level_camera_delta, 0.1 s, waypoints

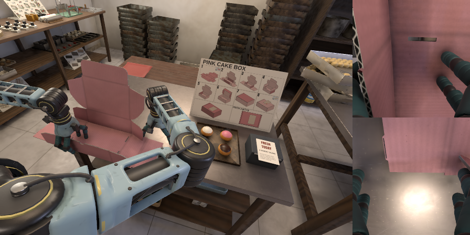R -38 569 521, 1 100 3, -96 0 28, 112, tips 18 -66 131, 19 66 131, -19 66 131, -19 -66 131. L -380 582 467, 1 100 3, 24 -3 97, 66, tips 19 44 130, 19 -38 131, -19 -39 131, -19 43 131. Base. Camera 1447, 5 66 75, 100 -8 0

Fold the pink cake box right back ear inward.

R466501473502496500500t500501500i500499500m500501500r500501500 L498506498498500501485t500495500i500499500m500500500r500495500 B500500500
